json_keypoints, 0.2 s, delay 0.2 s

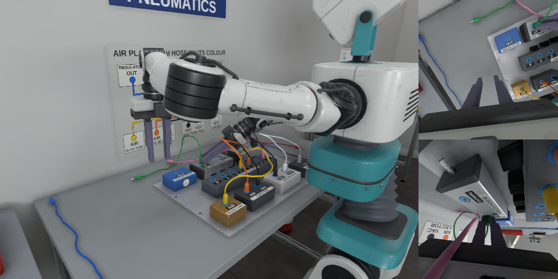R 503 165 59, 43 70 -58, -84 54 3, 13. L 417 421 172, 0 0 -100, -28 -96 0, 35. Base. Camera -167 799 462, 67 -66 -33, -70 -71 1
{"right": {"points": [452.2, 81.2, 128.0, 516.9, 156.0, 58.2, 489.5, 173.6, 59.2]}, "left": {"points": [416.8, 420.5, 292.5, 409.5, 394.5, 172.4, 424.9, 446.9, 172.6]}, "base": [0.0, 0.0, 0.000]}

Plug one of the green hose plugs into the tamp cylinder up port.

{"right": {"points": [453.3, 83.0, 132.0, 510.9, 159.3, 58.8, 494.1, 170.1, 59.5]}, "left": {"points": [418.3, 421.3, 291.6, 410.8, 395.2, 171.5, 426.2, 447.6, 171.6]}, "base": [0.1, 0.1, 0.001]}
